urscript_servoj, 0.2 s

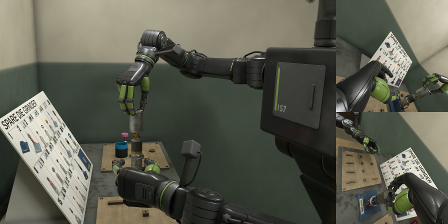R joints 86 74 -67 117 92 -71 9, 436 -267 232, -1 0 -100, 82 57 -1, 32, tips 15 22 124, 24 69 126, 5 69 125, -10 43 56, -22 42 51. L joints 37 34 -52 97 123 -19 17, 499 -25 162, -18 -98 0, -98 18 0, 25, tips 15 -19 124, 15 -74 125, 7 -43 74, -10 -40 66, -21 -39 59. Torso joints 443. Base. Camera 651 616 415, -33 -92 -20, -94 33 2
servoj([1.4925, 1.2900, -1.1700, 2.0488, 1.6054, -1.2401, 0.1653]) # right
rq_move(170) # right
set_thumb([0.015, 0.022, 0.124]) # right
set_index([0.024, 0.069, 0.126]) # right
set_middle([0.005, 0.069, 0.125]) # right
set_ring([-0.010, 0.043, 0.056]) # right
set_little([-0.022, 0.042, 0.051]) # right
servoj([0.6515, 0.5970, -0.9071, 1.6845, 2.1497, -0.3275, 0.2959]) # left
rq_move(190) # left
set_thumb([0.015, -0.019, 0.124]) # left
set_index([0.015, -0.074, 0.125]) # left
set_middle([0.007, -0.043, 0.074]) # left
set_ring([-0.010, -0.040, 0.066]) # left
set_little([-0.021, -0.039, 0.059]) # left
set_torso([0.443])
set_base([0.000, 0.000, 0.0000])

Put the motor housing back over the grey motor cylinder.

servoj([1.4574, 1.3019, -1.1835, 2.0640, 1.5797, -1.2000, 0.1641]) # right
rq_move(209) # right
set_thumb([0.017, 0.044, 0.118]) # right
set_index([0.022, 0.058, 0.123]) # right
set_middle([0.006, 0.060, 0.122]) # right
set_little([-0.021, 0.041, 0.052]) # right
servoj([0.6513, 0.5973, -0.9073, 1.6853, 2.1494, -0.3270, 0.2962]) # left
set_index([0.015, -0.075, 0.126]) # left
set_base([0.000, 0.000, -0.0001])
